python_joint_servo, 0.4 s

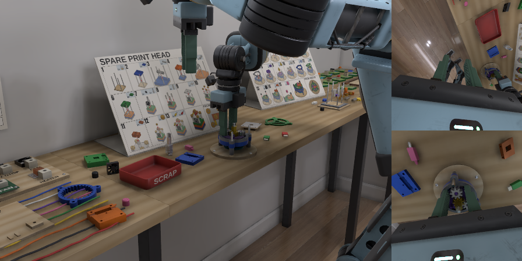R joints 95 9 -94 89 -103 84 -83, 440 23 62, 0 0 -100, -27 -96 0, 33. L joints 117 71 -77 115 -79 107 -99, 400 369 301, 1 0 -100, 57 -82 1, 33. Torso joints 467. Base. Camera 43 1122 429, 39 -87 -30, -91 -41 0
right.servo_j([1.665, 0.155, -1.638, 1.555, -1.798, 1.466, -1.445])
right.gripper.move(0.033)
left.servo_j([2.034, 1.243, -1.344, 2.004, -1.376, 1.867, -1.735])
left.gripper.move(0.033)
torso.move(0.467)
base.move(0.000, 0.000, 0.000)

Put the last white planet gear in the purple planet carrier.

right.servo_j([1.724, 0.162, -1.592, 1.593, -1.742, 1.525, -1.428])
